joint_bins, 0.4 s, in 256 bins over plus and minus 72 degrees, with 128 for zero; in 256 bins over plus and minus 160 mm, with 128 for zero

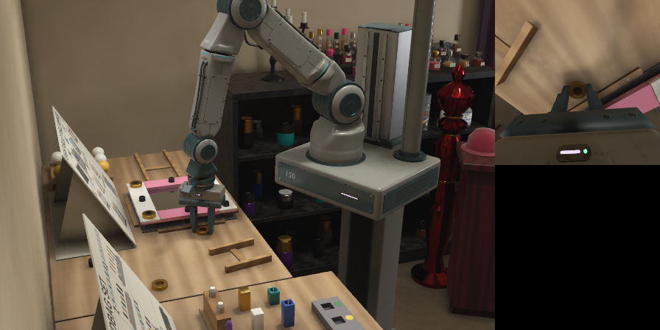R joints 21 42 2 125 -7 13 -43, 435 -135 12, 0 -1 -100, 51 -86 0, 32. Torso joints 559. Base. Camera 1373 959 760, -66 -65 -37, -70 71 0

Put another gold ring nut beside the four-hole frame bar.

132 119 131 131 126 134 124 52 128 128 128 128
